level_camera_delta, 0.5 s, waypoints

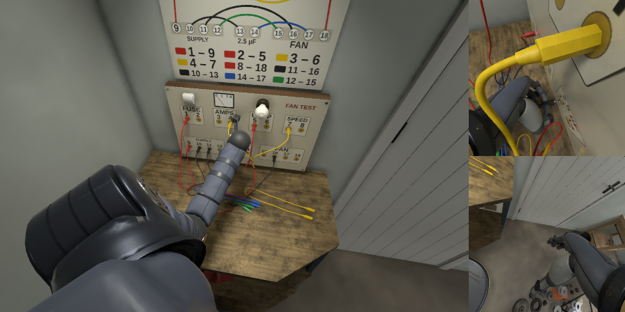R 361 569 -24, -7 99 -13, 68 14 72, 96, tips 15 -12 123, 21 106 124, 4 106 125, -13 107 122, -28 104 102. L 5 641 609, 43 81 41, 90 -41 -15, 1, tips 17 -35 106, 19 -58 108, 6 -45 63, -10 -43 56, -22 -41 51. Base. Head 49 46. Camera 729, 0 72 70, 100 0 0

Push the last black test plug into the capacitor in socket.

R500500501t500500500r500500500 L502496509502499500499t501490495i502511494m500500501r500500499l501500500 B500500500 E499500
